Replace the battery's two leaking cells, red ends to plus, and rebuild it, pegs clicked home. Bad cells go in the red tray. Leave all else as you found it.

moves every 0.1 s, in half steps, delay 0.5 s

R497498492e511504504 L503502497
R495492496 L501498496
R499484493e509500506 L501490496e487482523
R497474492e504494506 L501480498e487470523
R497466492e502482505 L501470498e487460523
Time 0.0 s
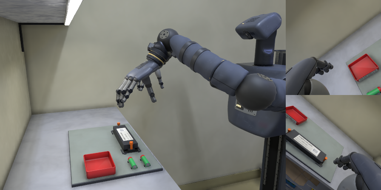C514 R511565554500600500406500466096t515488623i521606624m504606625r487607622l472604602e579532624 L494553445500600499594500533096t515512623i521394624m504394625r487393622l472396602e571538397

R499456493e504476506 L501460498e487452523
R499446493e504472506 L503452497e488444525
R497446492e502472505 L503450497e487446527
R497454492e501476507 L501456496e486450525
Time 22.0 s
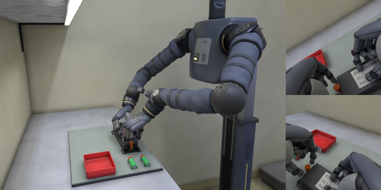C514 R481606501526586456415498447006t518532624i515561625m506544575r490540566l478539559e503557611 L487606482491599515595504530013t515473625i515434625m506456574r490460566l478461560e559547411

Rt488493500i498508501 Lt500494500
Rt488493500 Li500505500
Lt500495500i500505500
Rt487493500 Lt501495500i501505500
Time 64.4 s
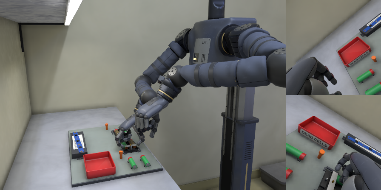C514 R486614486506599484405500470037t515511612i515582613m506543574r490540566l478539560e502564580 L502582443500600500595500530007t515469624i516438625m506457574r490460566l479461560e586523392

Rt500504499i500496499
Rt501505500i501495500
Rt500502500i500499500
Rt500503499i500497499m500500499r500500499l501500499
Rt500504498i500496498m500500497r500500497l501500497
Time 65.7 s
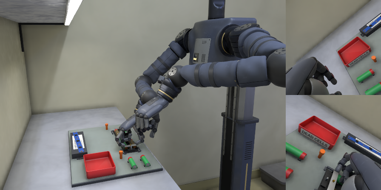C514 R486613486506599484405500470027t516518607i516577608m506543571r490540563l479539556e502565580 L502582443500600500595500530007t515469624i515438625m506457574r490460566l479461560e586523392

R499486497
R501480498m500501499r500501499l500501499
R501476498
R501480496
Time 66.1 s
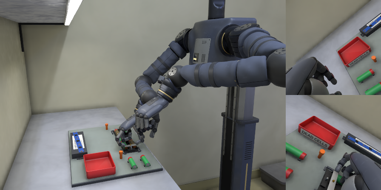C514 R486613486506599484405500470027t516518607i516577608m506544567r490540560l479539554e502565580 L502582443500600500595500530007t515469624i516438625m506457574r490460566l479461560e586523392

hold
hold
R499502497
hold
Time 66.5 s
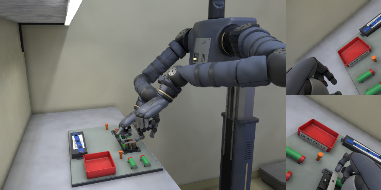C514 R486609486505599484405500470028t516518607i516577608m506544565r490541558l478541552e500563580 L502582443500600500595500530007t515469624i515438625m506457574r490460566l479461560e586523392

hold
R480504492499500502500
R455504484
R432504477497500501500e483480510
R419506472497500503500e481478505
R418514474497500503500e485482500
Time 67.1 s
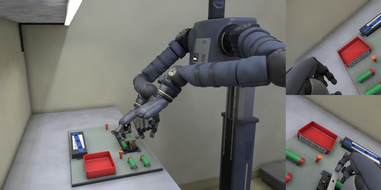C514 R486607486506599484405500470028t516518607i516577608m506544565r490541558l478541552e500562579 L502582443500600500595500530007t515469624i515438625m506457574r490460566l479461560e586523392

R430522476497500503500
R457528485
R483532493
R497530497
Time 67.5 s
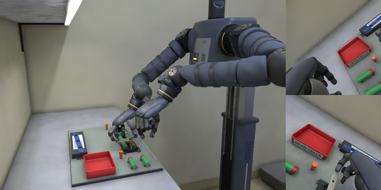C514 R477607483505598483405499470028t516518607i516577608m506544565r490541558l478541552e498560577 L502582443500600500595500530007t515469624i516438625m506457574r490460566l479461560e586523392

R501526498
hold
R501506496t499503499i500496499r500501499
Rt500501500i500499500r500501500
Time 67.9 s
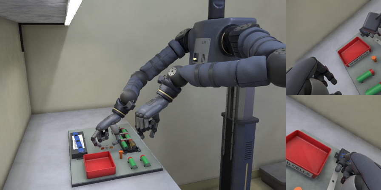C514 R462611479503598481405497469028t516518607i516577608m506544565r490541558l478541552e496558573 L502582443500600500595500530007t515469624i516438625m506457574r490460566l479461560e586523392

Rt500499500i500501500r500499500
Rt500498501i500502501r500499500
R501504498t499496502i499504503
Rt499494505i499505505m500499503r500500502l500500502
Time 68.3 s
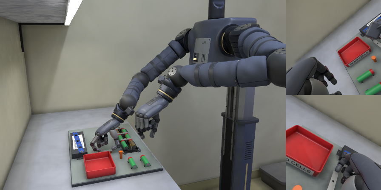C514 R461615479503598481405497469028t516518607i516577608m506544565r490541558l478541552e498559572 L502582443500600500595500530007t515469624i516438625m506457574r490460566l479461560e586523392

Rt499495505m500499506r500499504
Ri500501502m500499507l501498505
Rm500500506
Rr500500502l500500503
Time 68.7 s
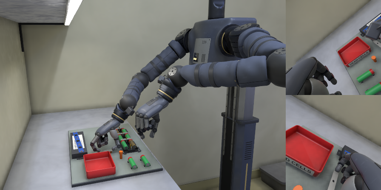C514 R461616478503598481405497469030t516517607i516578609m506544565r490541558l478541552e498559572 L502582443500600500595500530007t515469624i516438625m506457574r490460566l479461560e586523392

Rr500500502l500500502
Rm500500501r500500502l500500502
Rr500500502
R501498498r500500502
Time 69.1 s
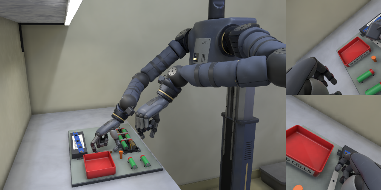C514 R462616478503598481405497469037t515511612i515582613m506543571r490540561l479540556e498560572 L502582443500600500595500530007t515469624i516438625m506457574r490460566l479461560e586523392

R501482498
R504466501r500500501
R518464520l500500501
R535474542503500499500e491492570
R547488560503500497500e498496585
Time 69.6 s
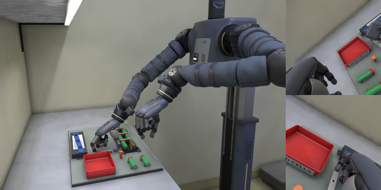C514 R462616478503598481405497469037t515511613i515582613m506543574r490540564l479539559e498560572 L502582443500600500595500530007t515469624i516438625m506457574r490460566l479461560e586523392

R555496567e507502591
R557502568503500497500
R551504561503502497500
R540506546
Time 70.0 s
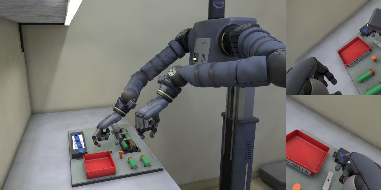C514 R464609482503598481405497470037t515511613i515582613m506543574r490540566l478539559e496558575 L502582443500600500595500530007t515469624i516438625m506457574r490460566l479461560e586523392

R527506530
R514504514501500498500
hold
L500504496
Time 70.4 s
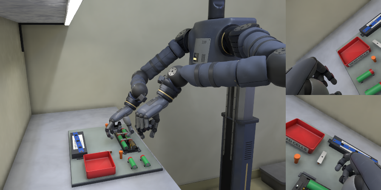C514 R476607497504598483405499470037t515511613i515582613m506543574r490540566l478539560e497559589 L502582443500600500595500530007t515469624i515438625m506457574r490460566l479461560e586523392

hold
R500504496
R500514496
R501526498
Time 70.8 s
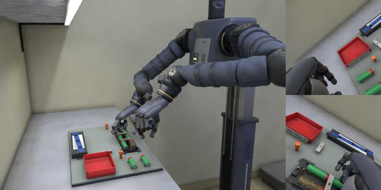C514 R481608503505598483404500471037t515511613i515582613m506543574r490540566l478539560e500560597 L502582443500600500595500530007t515469624i515438625m506457574r490460566l479461560e586523392

R501530498
R501528498
Re500494522
R501506498
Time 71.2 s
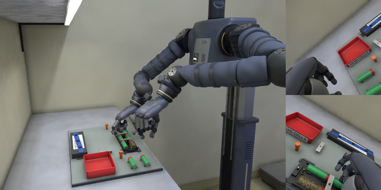C514 R480608503505598483404500471037t515511613i515582613m506543574r490540566l478539560e500560597 L502582443500600500595500530007t515469624i516438625m506457574r490460566l479461560e587523392

hold
hold
Rt501505494i501495494
hold
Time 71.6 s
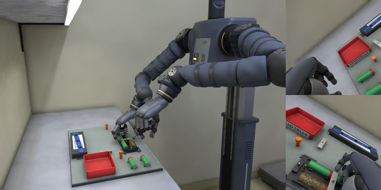C514 R481614503505598483404500471037t515511613i515582613m506543574r490540566l478539560e502562597 L502582443500600500595500530007t515469624i516438625m506457574r490460566l479461560e586523392

Rt501505495i501496496
Rt501505498i500496499
Rt501505499i500495500
Rt500503500i500499500
Ri501497499m500500499l501500499
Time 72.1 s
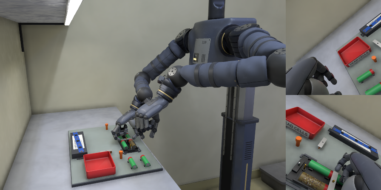C514 R480614503505598483404500471032t515514610i516579610m506543574r490540566l478539560e501561597 L502582443500600500595500530007t515469624i515438625m506457574r490460566l479461560e586523392

Rt500504499i501495498m500500497r500500497l501500497
hold
Rt500505499m500500497r500500497
Rm500500497r500500497l500500498
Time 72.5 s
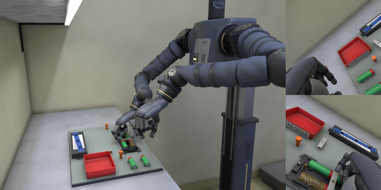C514 R480613503505598483404500471028t517517607i516576608m506543574r490540566l478539560e501561597 L502582443500600500595500530007t515469624i516438625m506457574r490460566l479461560e587523392

Rm500500497l500500498
Rm500500497r500500497l500500498
R501500496m500500497l500501498
R501496496
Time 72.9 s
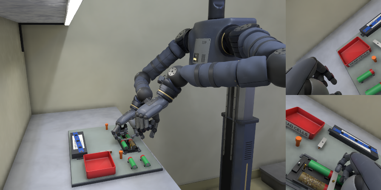C514 R480614503505598483404500471028t517517607i516576608m506543571r491540563l479539557e501561597 L502582443500600500595500530007t515469624i516438625m506457574r490460566l479461560e587523392

R499490497m500501498r499501498l500501498
R499484497
R501480498
R501476498m500500499r500502499
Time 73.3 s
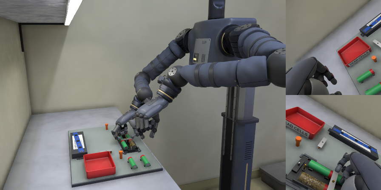C514 R480614503505598483404500471028t516517607i516577608m506543568r491540560l479540555e501561597 L502582443500600500595500530007t515469624i516438625m506457574r490460566l479461560e587523392

R501480498
hold
R501500496503500499500
hold
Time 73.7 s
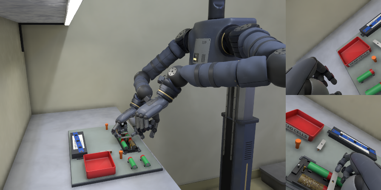C514 R480610503505598483404500471028t516517607i516576608m506544565r490541558l478541553e500561597 L502582443500600500595500530007t515469624i516438625m506457574r490460566l479461560e586523392

hold
R478502491499500502500
R455502484
R432504477497498501500e484478507
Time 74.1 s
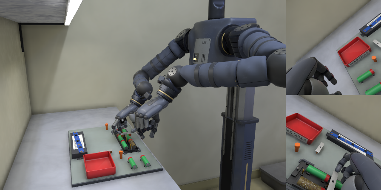C514 R480607503505598483404500471028t516517607i516576608m507544564r490542557l478541553e499560597 L502582443500600500595500530007t515469624i516438625m506457574r490460566l479461560e587523392

R417506471e481476499
R419514472499498504500e488484493
R430522476e493490495
R457528485
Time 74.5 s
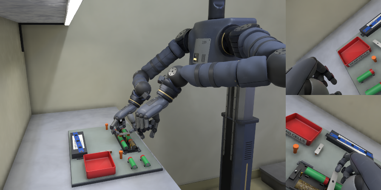C514 R477607502505599484404500471028t516517607i516576608m507544564r490542557l478541553e499559596 L502582443500600500595500530007t515469624i516438625m506457574r490460566l479461560e586523392

R483532493
R499530497
R501524498
R501514498
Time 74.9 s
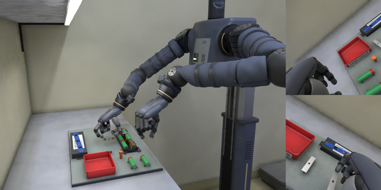C514 R460609496504598483405498469028t516517607i516576608m507544564r490542557l478541553e495556591 L502582443500600500595500530007t515469624i516438625m506457574r490460566l479461560e587523392

Rt500504499i501496499
R501504498t500501500i500499500
Rt500499500i500501500
Rt500498500i500502500
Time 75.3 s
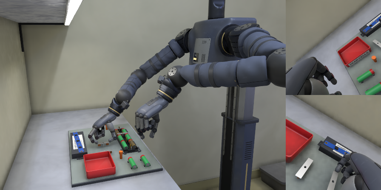C514 R456615495503598482405498469028t516517607i516576608m507544564r490542557l478541553e495557587 L502582443500600500595500530007t515469624i516438625m506457574r490460566l479461560e586523392

Rt499496502i499504503
Rt499494506i499505506m500500502r500500502l500500502
Rt499496505m500499506l500499504
Rm500500506r500498506
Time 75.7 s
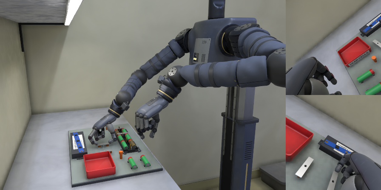C514 R456616495503598482405498469028t516517607i516577608m507544564r490542557l478541553e496557587 L502582443500600500595500530007t515469624i516438625m506457574r490460566l479461560e586523392

Rm500500506l500500503
Rm500500504r500500503l500500502
Rm500500503r500500502
Rr500500502l501500501
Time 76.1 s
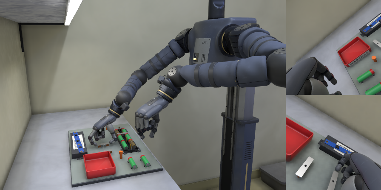C514 R456616495503598482405498469036t515512611i515582612m507544565r490542558l478541554e496557587 L502582443500600500595500530007t515469624i516438625m506457574r490460566l479461560e586523392

Rl501500501
R501498498r500500502
R503482499l500499501
R505466504
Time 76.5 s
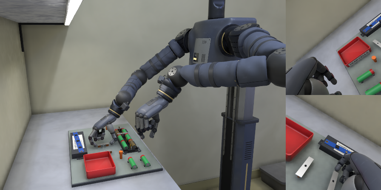C514 R456616495503598482405498469037t515511613i515582614m507544573r490541563l478540558e496557587 L502582443500600500595500530007t515469624i516438625m506457574r490460566l479461560e586523392

R518464520
R534472539e501484572
R547486560501500498500
R554496569501502496500
R557502568
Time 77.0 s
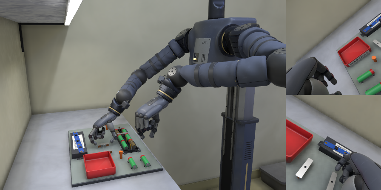C514 R456613495503598482405498469037t515511613i515582614m506544574r490541566l479539559e496557588 L502582443500600500595500530007t515469624i516438625m506457574r490460566l479461560e586523392

R551504561m500500501
R540504546503500497500
R527504530
R513504512
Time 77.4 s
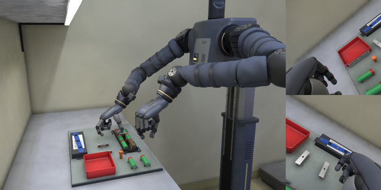C514 R464607506504598482405498470037t515511613i515582614m506544574r490541566l478539559e496555598 L502582443500600500595500530007t515469624i516438625m506457574r490460566l479461560e587523392

R504504501
hold
hold
R501516498e506490522
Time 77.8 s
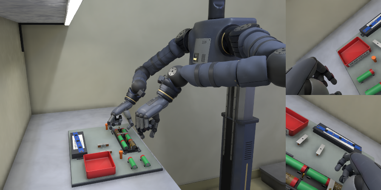C514 R474607519505598483405500470037t515511613i515582614m506544574r490541566l478539559e501555611 L502582443500600500595500530007t515469624i516438625m506457574r490460566l479461560e587523392

R501528498e509494521
R501530498
R503526499
R501516496
hold
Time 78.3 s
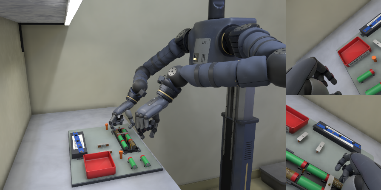C514 R475608520505599484405500470037t515511613i515582614m506544575r490541566l478539559e502555613 L502582443500600500595500530007t515469624i516438625m506457574r490460566l479461560e587523392

hold
Rt501504495i501496494
Rt501505494i501495494
hold
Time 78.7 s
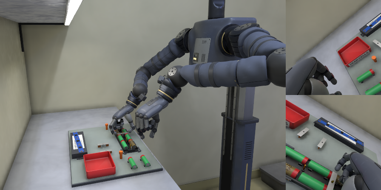C514 R475613520505599484405500470037t515511613i515582614m506544575r490541566l478539559e503556613 L502582443500600500595500530007t515469624i516438625m506457574r490460566l479461560e586523392

Rt500504498i500496499
Rt500505499i500495499
Ri500495500
Rt500502499i500498499m500500499r500500499
Rt501504499i501496498m500500497r500500497l501501498
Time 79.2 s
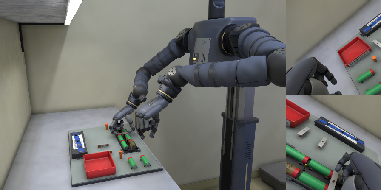C514 R475614520505599484405500470031t516515609i516578609m506544575r490541566l478539559e503556613 L502582443500600500595500530007t515469624i516438625m506457574r490460566l479461560e586523392

hold
Rm500500497r500500497l501500497
Rt499504499m500500497r500500497l500500498
hold
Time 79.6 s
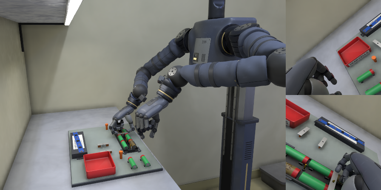C514 R475614520505599484405500470028t516517607i516576608m506544575r490541566l478539559e503556613 L502582443500600500595500530007t515469624i516438625m506457574r490460566l479461560e586523392

Rm500500497r500500497l500500498
R501500498
R501496498m500500497r500501497l500501498
R501492498
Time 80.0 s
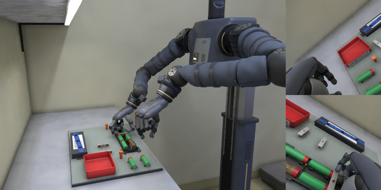C514 R475614520505599484405500470028t517518607i516576607m506544572r490541563l479540557e503556613 L502582443500600500595500530007t515469624i516438625m506457574r490460566l479461560e586523392

R501488498m500500497l500501498
R501482498r499501499
R501478496
R501476496
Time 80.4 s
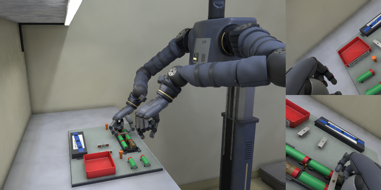C514 R475614520505599484405500470028t516518607i516577607m507544568r490540560l479540555e503556613 L502582443500600500595500530007t515469624i516438625m506457574r490460566l479461560e586523392

R501486498500500500500
hold
hold
R478502491
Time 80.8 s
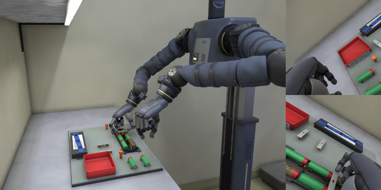C514 R475610520505599484405500470028t516518607i516577607m507544565r490542558l478541552e503555613 L502582443500600500595500530007t515469624i516438625m506457574r490460566l479461560e586523392

R455502484
R432502475499500502500e483480495
R418506469497500501500e479480487
R417514471e483488484
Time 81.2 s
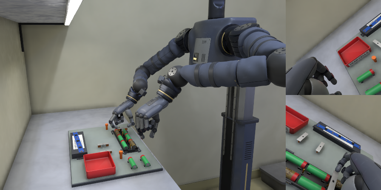C514 R475607520505599484405500470028t516518607i516577607m507544564r490542558l478541552e502554613 L502582443500600500595500530007t515469624i516438625m506457574r490460566l479461560e586523392

R430522476499500502500e491496486
R458528486
R483530493499500502500
R499530497
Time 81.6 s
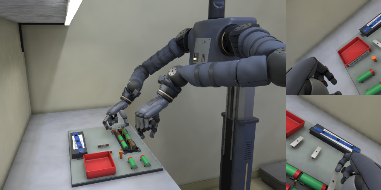C514 R466607517505598483405500470028t516518607i516577607m507544564r490542558l478541552e499553610 L502582443500600500595500530007t515469624i516438625m506457574r490460566l479461560e586523392

R501524498
R503516499
Rt500503499i500497500
Rt500501500i500499500
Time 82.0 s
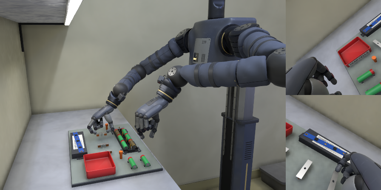C514 R451611512505598483405499470028t516518607i516577607m507544564r490542558l478541552e496552603 L502582443500600500595500530007t515469624i516438625m506457574r490460566l479461560e586523392

Rt500499500i500501500
Rt500497501i500502501
Rt499496502i499504503
Rt499495504i499505506
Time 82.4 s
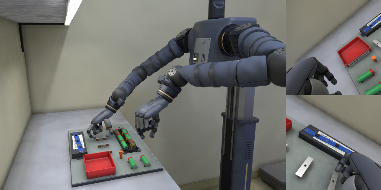C514 R451616512504598482405499470028t516518607i516577607m507544564r490542558l478541552e497554602 L502582443500600500595500530007t515469624i516438625m506457574r490460566l479461560e586523392

Rt499496505m500499504r500498503l500499503
Rm500500506r501497504l500499504
Rm500500506r500499506l500499503
Rm500500506
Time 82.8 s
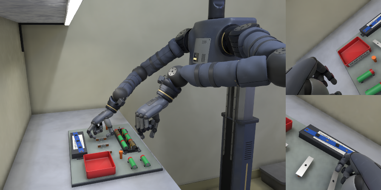C514 R451616512504598482405499470029t516517607i516578608m507544564r490542558l478541552e497554602 L502582443500600500595500530007t515469624i516438625m506457574r490460566l479461560e586523392

Rr500501503l501500502
Rr500500502
Rr500500502
R501498498l500500502
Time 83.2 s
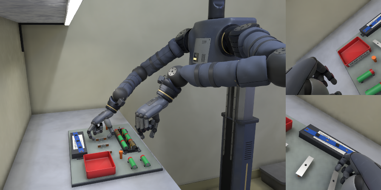C514 R451616512504598482405499470037t515512612i515583613m507543568r490540560l478540555e497554602 L502582443500600500595500530007t515469624i516438625m506457574r490460566l479461560e586523392

R501482498
R504464501
R518464520l500499501
R535472542
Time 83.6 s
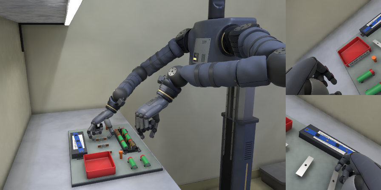C514 R451616512504598482405499470037t515511613i515583614m507543574r490540565l479540557e497554602 L502582443500600500595500530007t515469624i516438625m506457574r490460566l479461560e586523392

R549486561501500498500e524476585
R556496570e532474592
R555502567e540476589
R551504561503500499500e541474581
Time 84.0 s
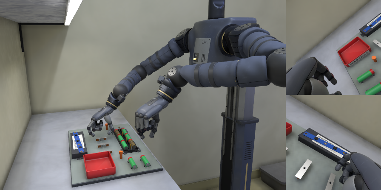C514 R452610513504598482405498470037t515511613i515583614m507543574r490540566l478540559e496553603 L502582443500600500595500530007t515469624i516438625m506457574r490460566l479461560e586523392

R540504546
R527506530
R514504514501500498500
hold
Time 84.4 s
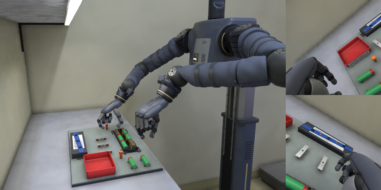C514 R462607527504598482405499470037t515511613i515583614m507543574r490540566l478539560e500549617 L502582443500600500595500530007t515469624i516438625m506457574r490460566l479461560e587523392

hold
hold
R500516496
R500528496
